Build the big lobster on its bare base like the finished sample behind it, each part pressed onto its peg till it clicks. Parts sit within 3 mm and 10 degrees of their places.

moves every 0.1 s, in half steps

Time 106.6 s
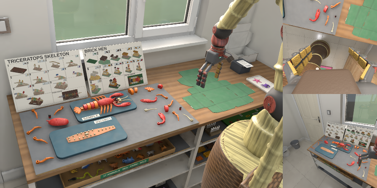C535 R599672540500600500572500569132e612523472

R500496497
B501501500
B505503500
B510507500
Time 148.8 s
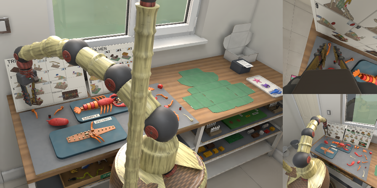C535 R366731550501600499558500582026e446621492

R495548504
R503532500
R504512499
hold
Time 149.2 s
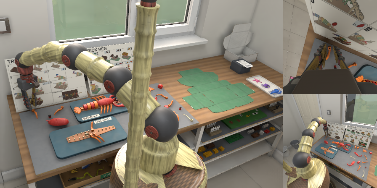C535 R365737551500600500558500582026e445627493

hold
hold
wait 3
R506496498
hold
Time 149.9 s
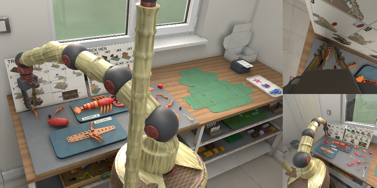C535 R365737551500600500558500582026e445626493

hold
R502496499
hold
R503500497500498500500
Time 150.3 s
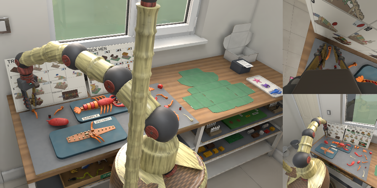C535 R365737551500600500558500582026e445626493

R505508496500496500500
R506514495
R506516498
R504514499
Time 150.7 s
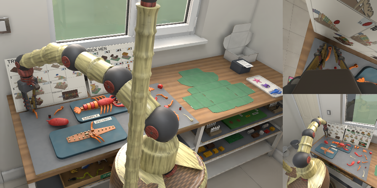C535 R365740550500600500556500583026e444628493

R503510500
R503502500
hold
R504496499500500500474
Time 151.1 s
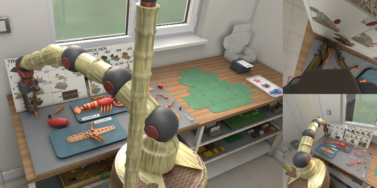C535 R365742550500600500556500583026e444629494

hold
hold
hold
hold
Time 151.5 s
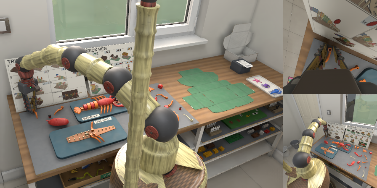C535 R365742550500600500556500583022e444629494

hold
hold
hold
hold
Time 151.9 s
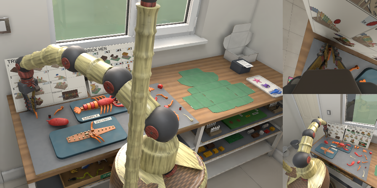C535 R365742550500600500556500583012e444629494

hold
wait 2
R504478499
R504456499
R507428496500494500500
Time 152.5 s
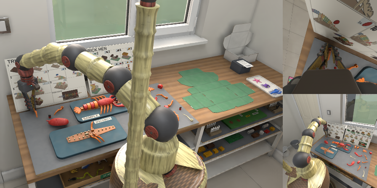C535 R365738550500600500556500583012e445626493

R518418493500488500500
R535428486500472500500
R556450476500454500500
R572474467499438498500
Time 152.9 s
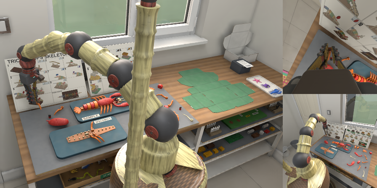C535 R372725547500600501537500593012e451610490

R581486465499430498500
R585496464499428498500
R585496464499426498500
R586498462499426498500
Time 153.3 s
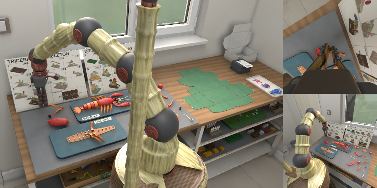C535 R389723539499600500484500599012e460595485

R585498461499426498500
R584496462500426497500
R584496462502428499500
R585496464499428498500
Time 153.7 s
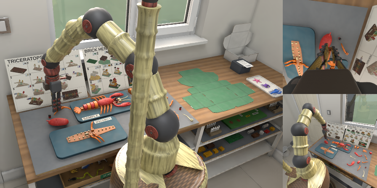C535 R407723530500600501435499576012e470584480

R585496464499428498500
R585496464499428498500
R584498462499428498500
R584498462499428498500
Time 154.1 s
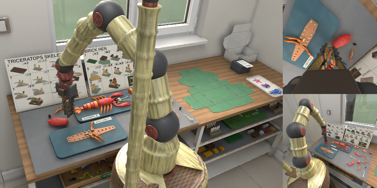C535 R425723522500600500405500531012e479576476

R584496462502428499500
R584496462502428499500
R582496463499430498500
R576498469499438498500
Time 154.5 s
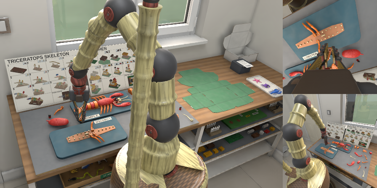C535 R443723513500600500402500478012e489569470

R564498474499448498500
R541500483499466498500
R521504490500482500500
R507526496
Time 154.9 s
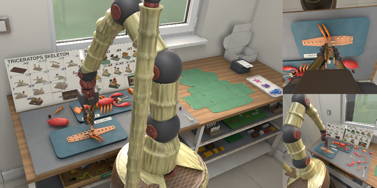C535 R452724509500600500412500453012e493567468

R504544499
R503544500
R501528502
R504512499
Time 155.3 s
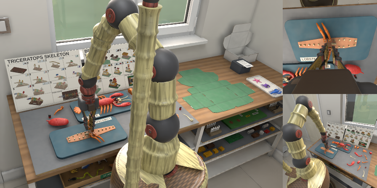C535 R452733509500600500412500452012e489572472

hold
hold
R500496500
hold
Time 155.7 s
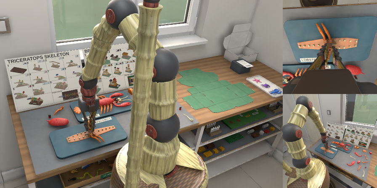C535 R452733509500600500412500452012e489572473

hold
hold
R501498502
hold
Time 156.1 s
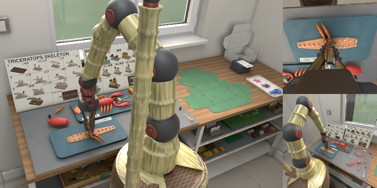C535 R452734509500600500412500452012e489573473

hold
hold
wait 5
R502502499
R502506499
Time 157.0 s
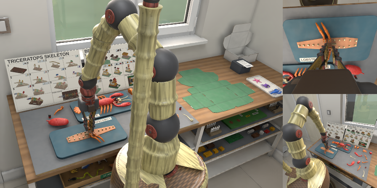C535 R452734509500600500412500452012e489573473

R503508500
R501506502500500500500
R503504500
R503502500
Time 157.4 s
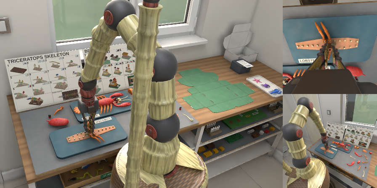C535 R452736509500600500412500452012e487574474

R503502500
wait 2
R503498500500500500510
R503498500500500500507
hold
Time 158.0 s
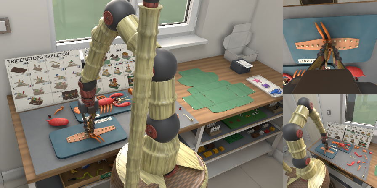C535 R452736509500600500412500452012e487575474

hold
hold
hold
hold
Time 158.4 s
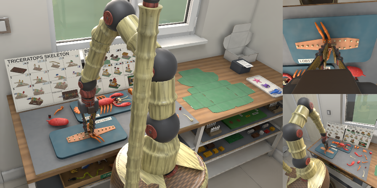C535 R452736509500600500412500452018e487574474

hold
R503494500
R502488499
R502486499500500500481
hold
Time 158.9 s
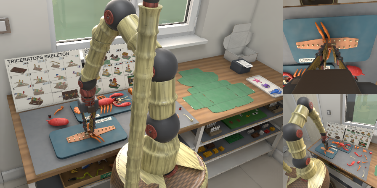C535 R452735509500600500412500452019e488573473

R503496500
hold
R503496500
hold
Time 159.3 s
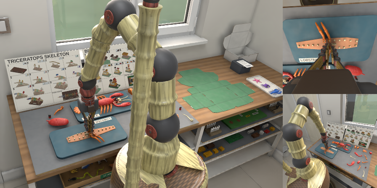C535 R452735509501600500412500452002e488573473

hold
hold
R503502500
R501508502
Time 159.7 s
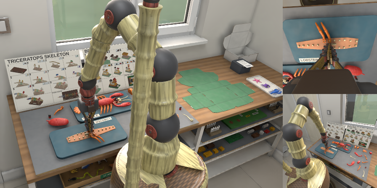C535 R452735509501600500412500452000e488574473

R501514502
R501516502
R503510500
R503510500
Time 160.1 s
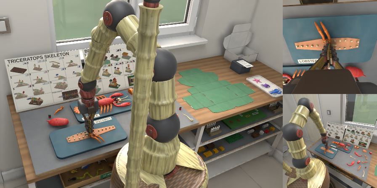C535 R452737509500600500412500452000e487575475

hold
hold
R503492500
R501472502501500502520
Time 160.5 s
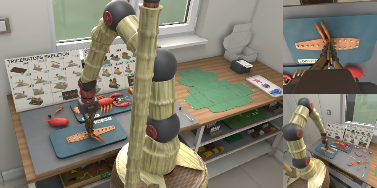C535 R452736509501600500412500452000e487575475

R497444505501502502500
R492432512500504500500
R474450531500510500500
R452476552500516500500
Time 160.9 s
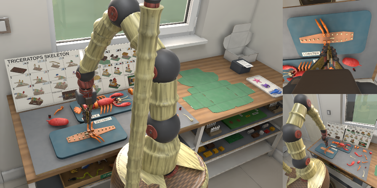C535 R447725514500600501410500457002e491570471

R435492569499520498500
R426496580500524500500
R426496582500526500500
R427496581501524502500
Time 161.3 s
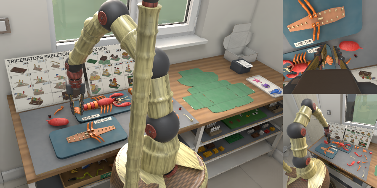C535 R431725532501600499403501474026e482577480

R426494580501524502500
R426496580501526502500
R425496581503526503500
R428498578503524503500
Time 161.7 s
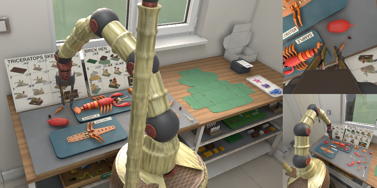C535 R415725549501600500400501493026e473588490

R435502572501520502500
R447510561501518502500
R466534540501512502500
R484552519501506502500
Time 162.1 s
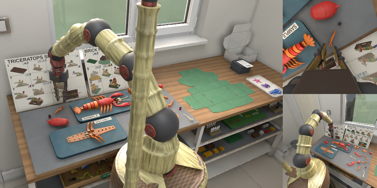C535 R404731561502600499400502504026e466601498

R498550504
R503532500503500503500
R503512500
hold
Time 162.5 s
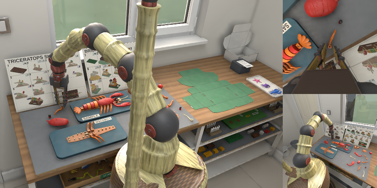C535 R404737561500600500400500504026e464606500

hold
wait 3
R504496499
R506496498
hold
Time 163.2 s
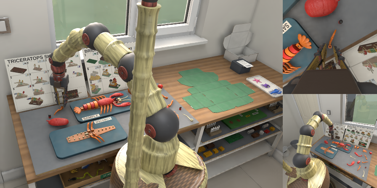C535 R404737561500600500400500504026e464606499

hold
hold
R502514499500502500500
R503528497
R504526499
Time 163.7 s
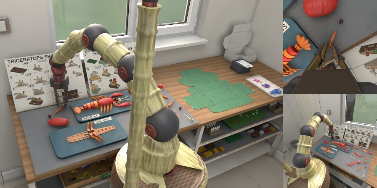C535 R405740561501600500400501505026e464608500

R501510502
R503500500
hold
Re491506513
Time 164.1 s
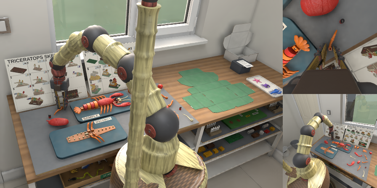C535 R404742561500600500400500505026e463609500

R503498500498502501474
hold
R503496500500500500500
hold
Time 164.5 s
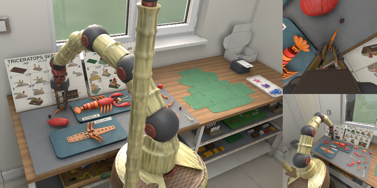C535 R405742561500600500400500506020e463608501

hold
hold
hold
hold
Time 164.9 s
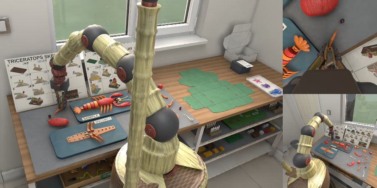C535 R405742561500600500400500506012e463608501

hold
hold
R502476499
R503454497
R505430496500504500500
